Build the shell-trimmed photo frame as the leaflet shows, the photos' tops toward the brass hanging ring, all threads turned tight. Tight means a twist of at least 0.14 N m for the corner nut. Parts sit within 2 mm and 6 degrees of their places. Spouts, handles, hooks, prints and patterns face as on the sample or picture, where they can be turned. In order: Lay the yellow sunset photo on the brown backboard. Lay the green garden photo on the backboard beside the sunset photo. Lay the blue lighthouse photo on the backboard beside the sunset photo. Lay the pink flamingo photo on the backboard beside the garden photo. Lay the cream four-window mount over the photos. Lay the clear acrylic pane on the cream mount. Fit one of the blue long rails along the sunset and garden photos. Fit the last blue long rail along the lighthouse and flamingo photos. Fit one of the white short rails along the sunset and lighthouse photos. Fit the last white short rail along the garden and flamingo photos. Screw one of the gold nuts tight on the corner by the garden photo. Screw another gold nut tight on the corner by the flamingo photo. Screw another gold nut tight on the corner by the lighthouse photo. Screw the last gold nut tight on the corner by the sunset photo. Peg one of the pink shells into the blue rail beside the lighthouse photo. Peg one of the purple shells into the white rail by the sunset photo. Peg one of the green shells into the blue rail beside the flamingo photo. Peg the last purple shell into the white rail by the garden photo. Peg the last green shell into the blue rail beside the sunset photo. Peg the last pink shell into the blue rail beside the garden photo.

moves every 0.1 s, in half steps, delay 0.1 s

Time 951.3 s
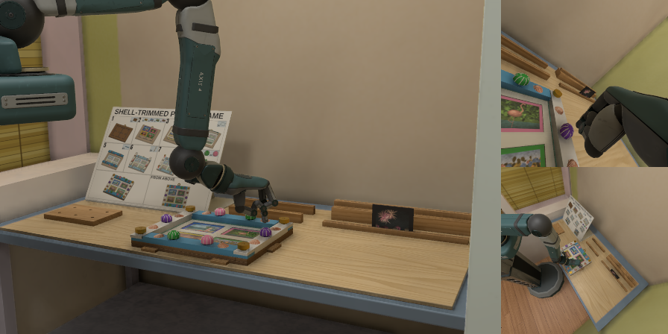C511 R506591575535593512585463537000t521544580i517548624m506544574e468464556

R488496562500486500500
R483496579500482500500
R481498590500480500500
R478504593500480500500
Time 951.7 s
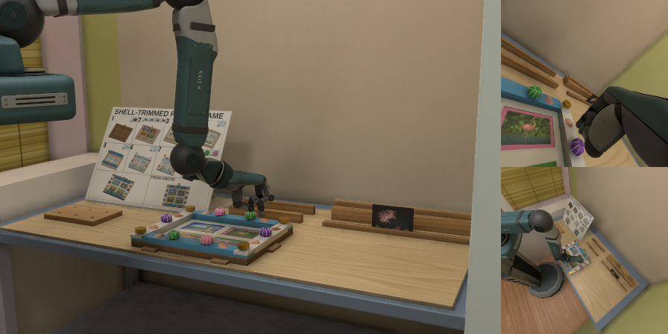C511 R504590586534593515582463544000t521544580i517548625m506544574e465464563

R478508593501480501500
R479510589501482501500
R484508572500486500500
R488506549500490500500
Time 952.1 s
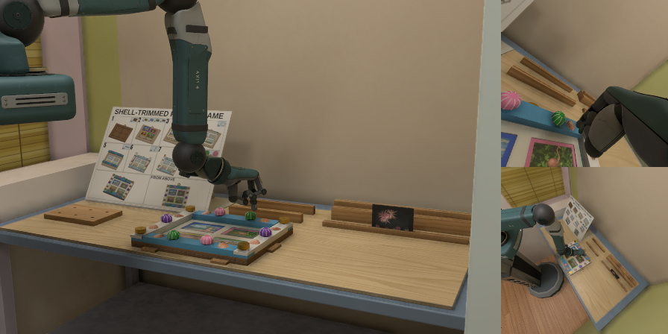C511 R499591605531593520575463555000t521544580i517548625m506544574e459465573

R493504526
hold
hold
hold
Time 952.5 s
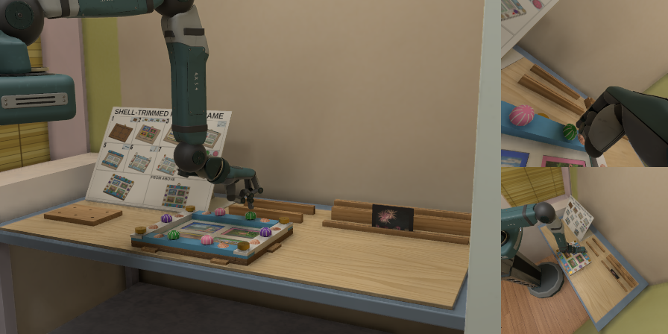C511 R498592611531593521573463558000t521544580i517548625m506544574e457466576

R497506497
R494514495
R496518496
R499516499
R500514500
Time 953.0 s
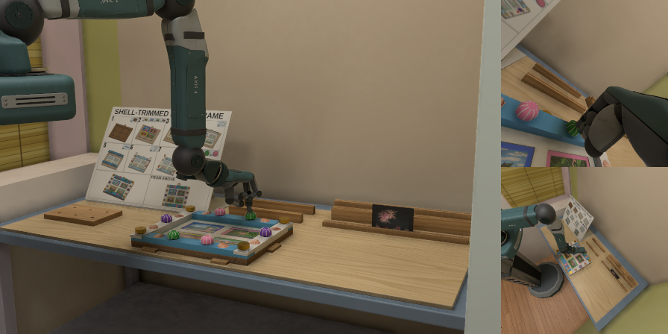C511 R497594611531593522573463558000t521544580i517548624m506544574e458468576

R500520500500500500500
R500524500
R500526500
R500528500
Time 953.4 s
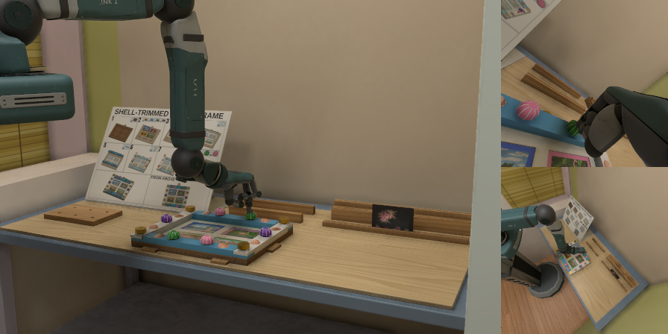C511 R497595611532592523572461557000t521544580i517548625m506544574e458469576

hold
hold
R503518500i500498499
R503510500
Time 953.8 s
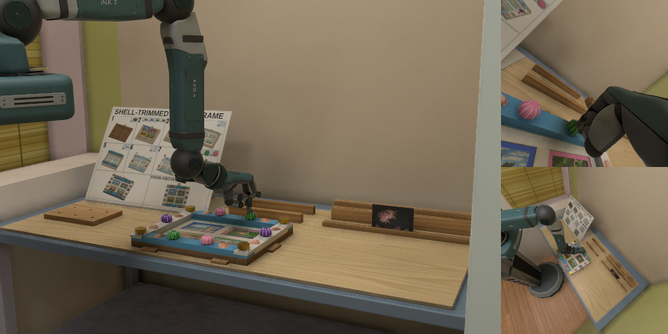C511 R497595611532592523572460557000t521544580i517550625m506544574e458470577

R503500500
R501492499i501495499
R501480499
R500474500i500499500
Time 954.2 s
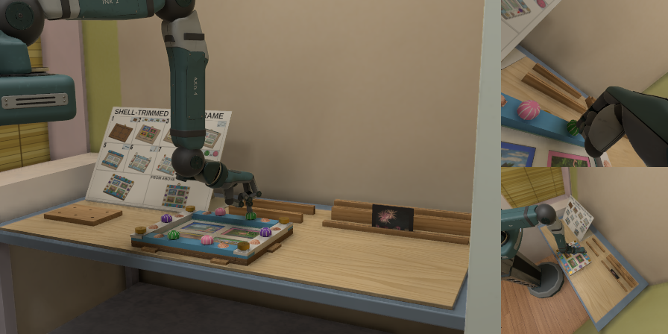C511 R497594611531593522572462558000t521544580i517547624m506544574e457467576

R500482500
hold
Ri500502501
hold
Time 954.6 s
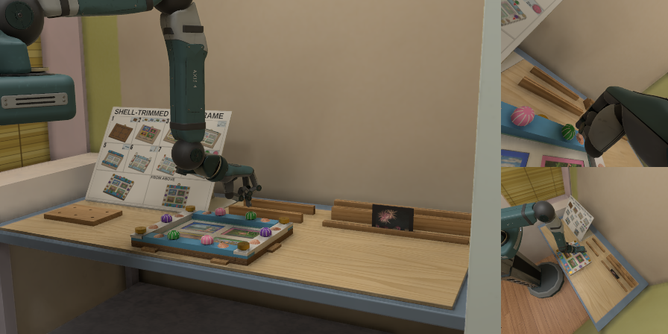C511 R497591611531593522572462558000t521544580i517547624m506544574e457465576

R496498502
R481498512500496500500
R460498523500490500500
R435502536500484500500
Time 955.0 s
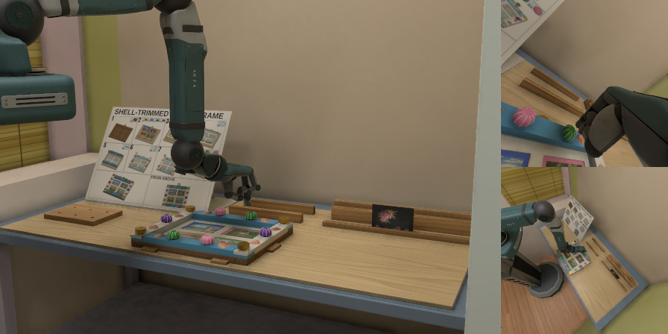C511 R496590612530593522572462558000t521544580i518547624m506544574e456464577

R420504547500482500500
R427510542500482500500
R446510533500486500500
R471508517
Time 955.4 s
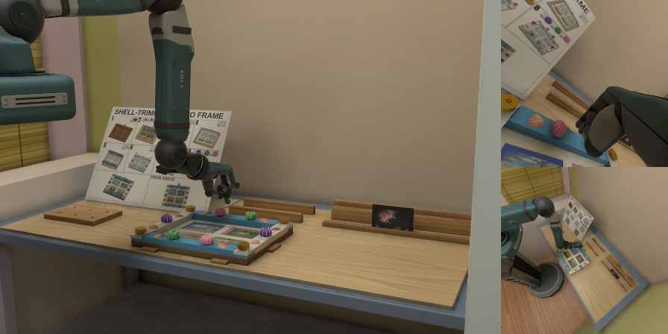C511 R480592620528593525564462567000t521544580i518547624m506544574e449465585

hold
hold
R499500501
hold
hold
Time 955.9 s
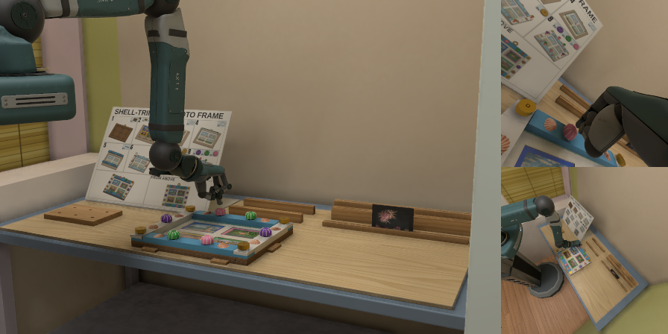C511 R478592622527593526562462568000t521544580i518547624m506544574e448466586

R499502499
R497506497
R497510497
R499512499
R500512500
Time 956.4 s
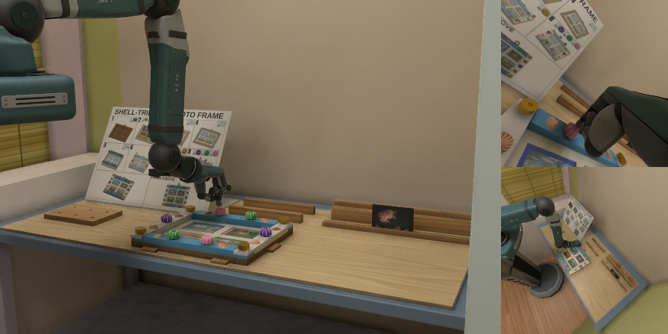C511 R478593622527593526562462568000t521544580i518547624m506544574e448467586

R501512501
R500514500
R499518499
R500522500
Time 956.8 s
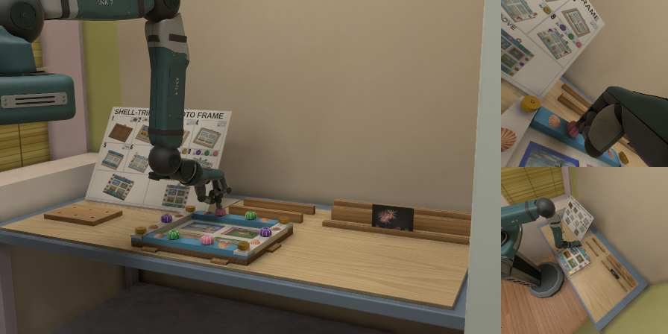C511 R478595622528592527562462568000t521544580i518547624m506544574e449469586

R501526499i499501500
hold
Ri499503501
R503526500i499501500
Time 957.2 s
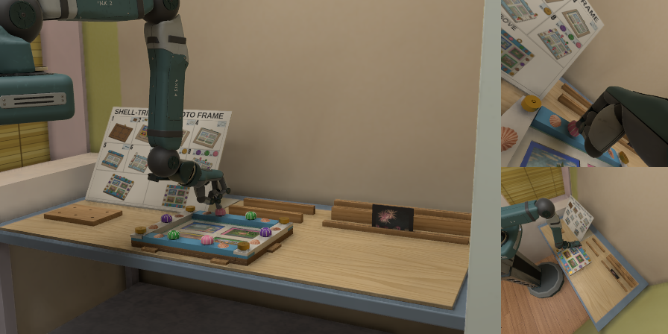C511 R477595622528592528562461568000t521544580i517547624m506544574e449470586

Ri499502501
Ri499503501
R503522500
R503516500i499502501
R504506501
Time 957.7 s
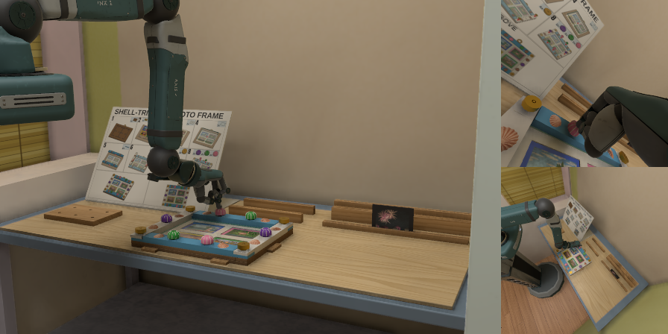C511 R477595622528592527562461568000t521544580i517549625m506544574e449469586

R503498500
R503488500i500501500
R503478500i500499500
R501476499i500499500
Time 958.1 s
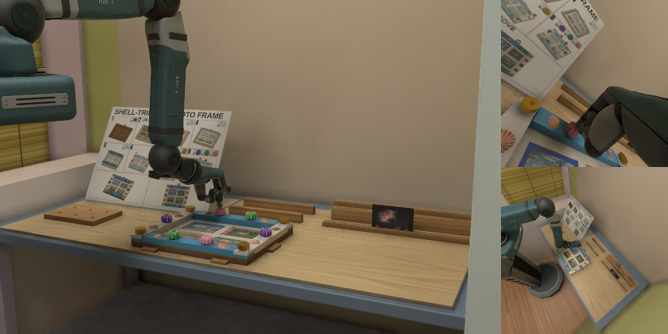C511 R478592622527593526562462568000t521544580i517549625m506544574e448466586

Ri500499500
R500496500
hold
hold
R491500481
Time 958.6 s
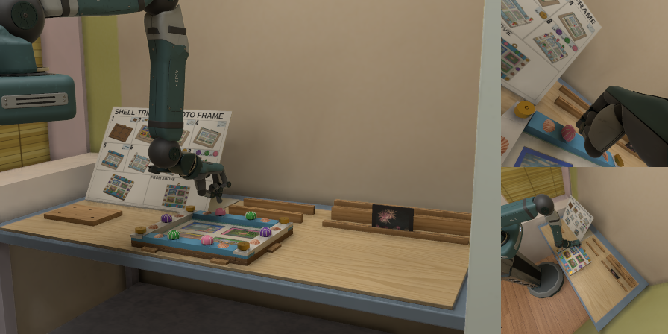C511 R478591622527593526562462568000t521544580i517548625m506544574e448464586

R480498460500502500500
R465498434500506500500
R457496416500508500500
R453498406500508500500
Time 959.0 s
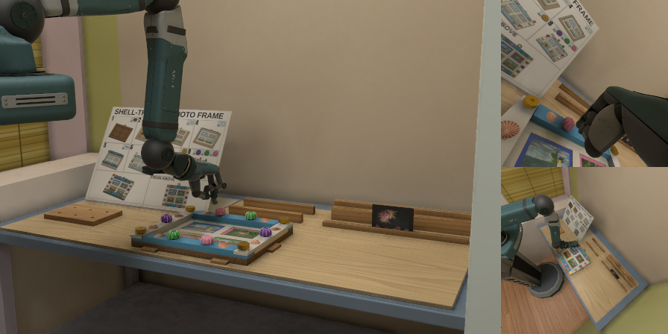C511 R474590614528593526564462567000t521544580i517548625m506544574e449464585

R451500405500510500500
R451504405500510500500
R450508403500512500500
R453510403500512500500
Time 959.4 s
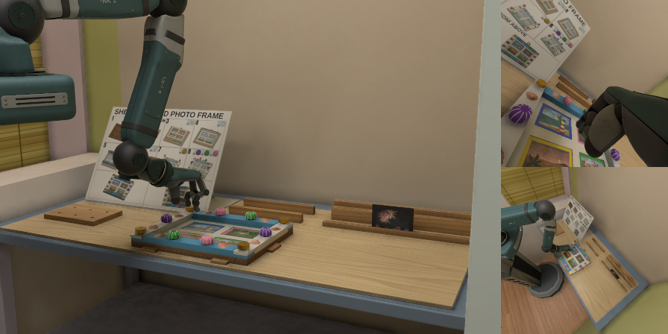C511 R462590592529593524569462562000t521544580i517548625m506544574e455471580

R456510409500514500500
R465510428500512500500
R475508450500508500500
R486504474
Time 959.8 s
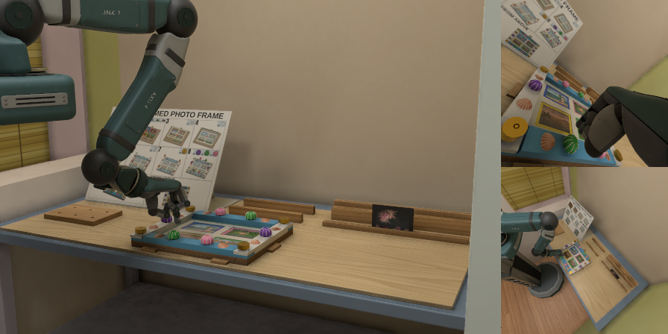C511 R454592576531593521574462556000t521544580i517548625m506544574e460482575

R497500489500502500500
hold
hold
R499506501
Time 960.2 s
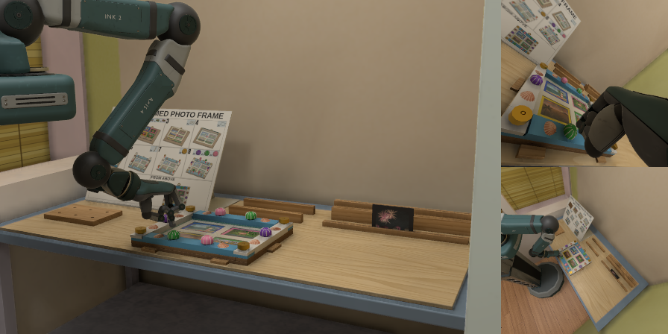C511 R453592573532593521575462555000t521544580i517548625m506544574e460483574

R499510501
R499512501
R500512500
R499512499
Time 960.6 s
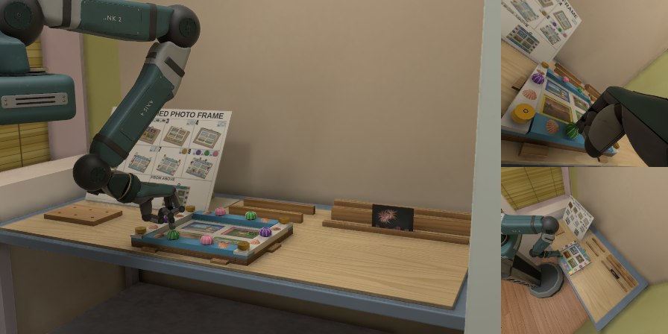C511 R453594573532593521575462555000t521544580i517548625m506544574e460484574

R499512499
R500516500
R501520501
R503524500i500498499
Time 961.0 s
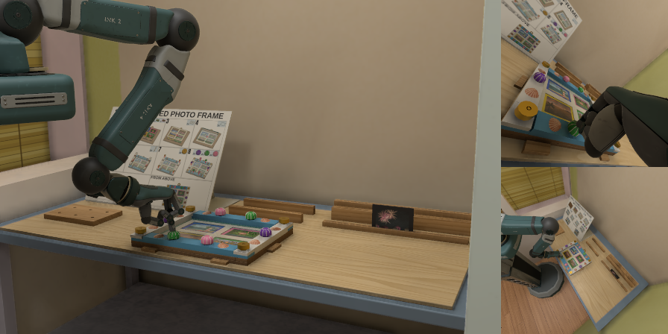C511 R452595573532592521574461555000t521544580i517550625m506544574e460486574

R504528501
Ri501496499
Ri500498500
Ri500497499
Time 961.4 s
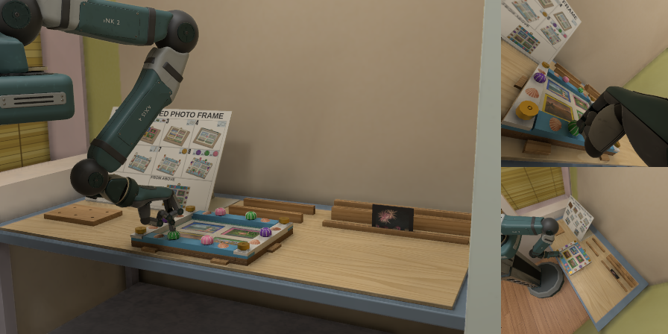C511 R452595573533592522574460554000t521544580i517551625m506544574e460487574

Ri501495498
Ri501496499
R504518501
R503510500
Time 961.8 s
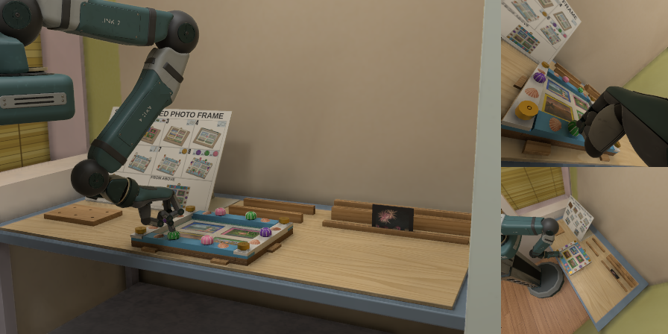C511 R452595573533592522574460554000t521544580i517549625m506544574e460487574

R504502501i501495498
R503492503i501494498
R501482501
R500476500i500499500
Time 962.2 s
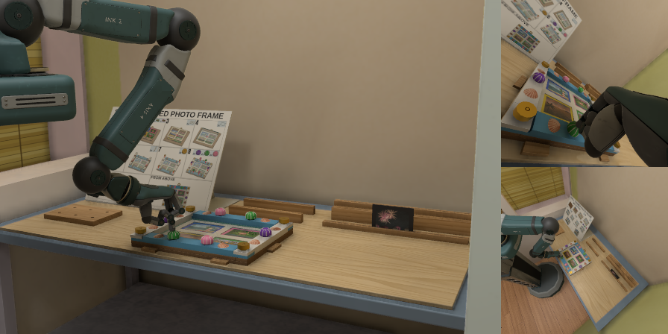C511 R453594574532593521575462555000t521544580i518545624m506544574e460484574

R500482497i499502501
hold
R500500500i500502501
hold
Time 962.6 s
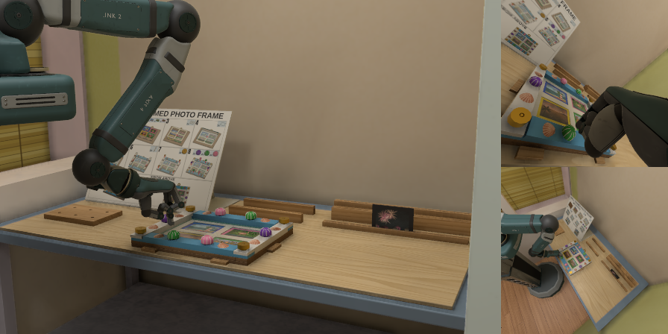C511 R453591573532593521575462555000t521544580i517548624m506544574e460482574

hold
hold
R519498491500506500500
R543496479500514500500
R570498467500522500500
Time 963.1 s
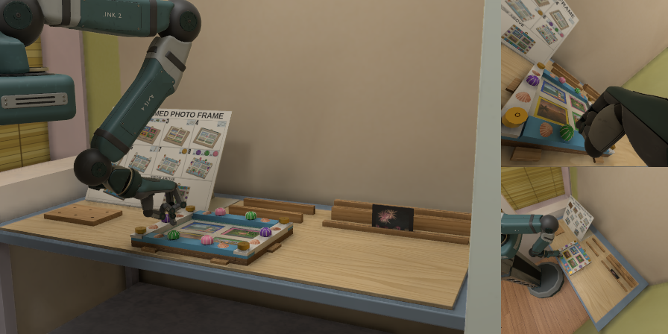C511 R456590572533593519577462551000t521544580i518547624m506544574e462480571

R584504457500526500500
R577508459500524500500
R555510469500516500500
R530506484500508500500
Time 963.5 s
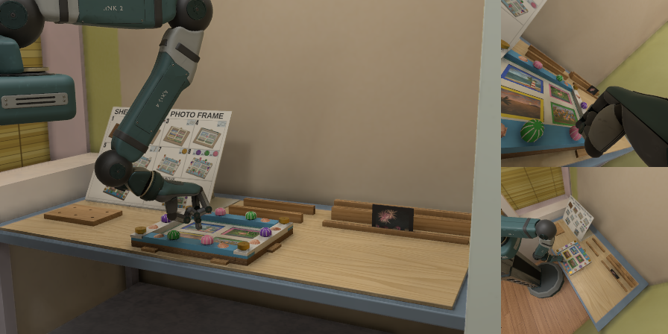C511 R470592565535593514584462539000t521544580i518547624m506544574e468476561

hold
hold
R500500497
R500500497500500500500
R500504497
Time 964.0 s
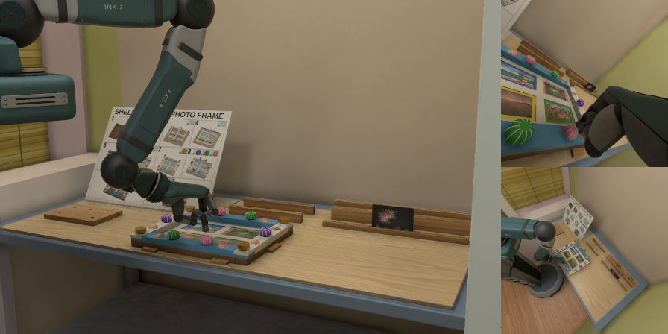C511 R473592563535593513585462537000t521544580i518547624m506544574e469475558

R500506497500500500500
R500508497
R499510499
R499514499500500500500
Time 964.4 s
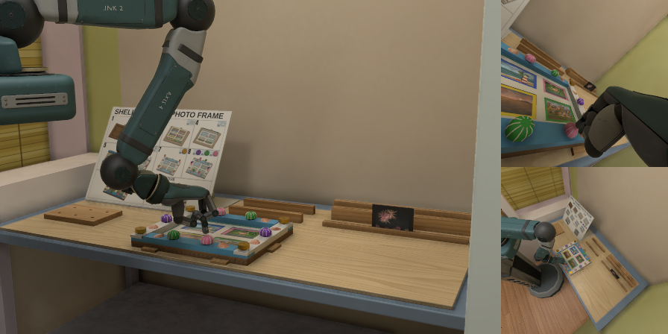C511 R473593563535593513585462537000t521544580i518547624m506544574e469476558

R500514500
R500514500
R500518500i499501500
R503522500
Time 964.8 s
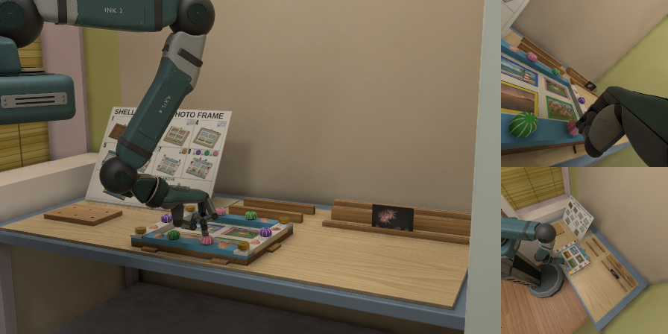C511 R472595563536592513585462537000t521544580i518547624m506544574e469479558

R503524500i499501500
R503524500i499502501
hold
Ri499503501
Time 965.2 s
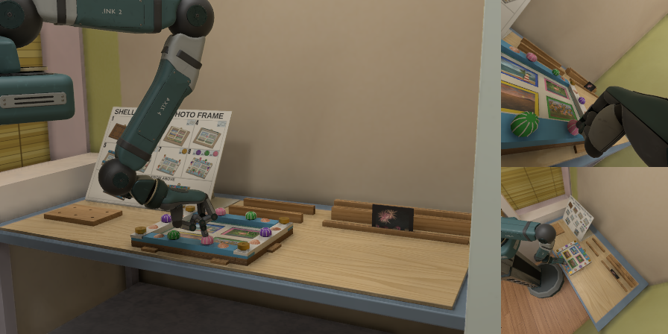C511 R472595563537592514584461537000t521544580i517548624m506544574e469480558

Ri500501500
hold
R506516500i500501500
R503510500i500501500
R503500500
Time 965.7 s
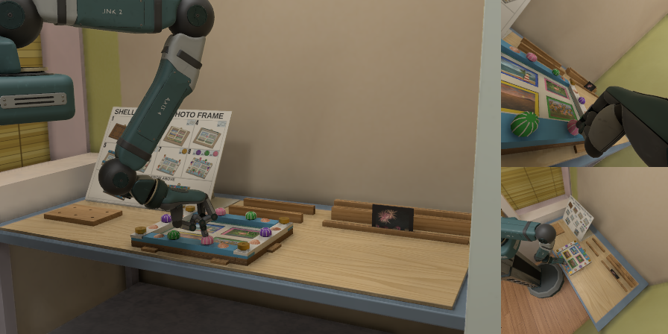C511 R472595563536592514585461537000t521544580i517547624m506544574e469479558

R503492500
R503480500
R501474499i500501500
R499482499
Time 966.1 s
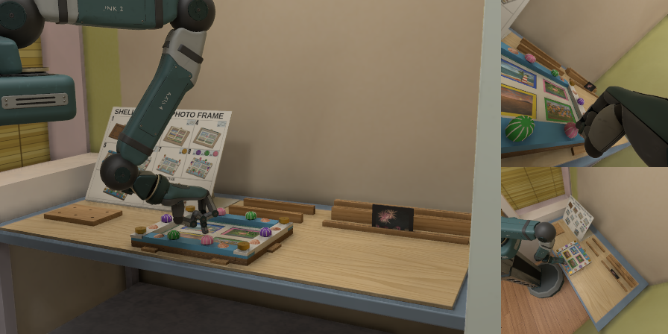C511 R473592563535593513585462537000t521544580i518546624m506544574e469475558

R500494500i500501500
Ri500501500
hold
R500502500i500501500
R503508503
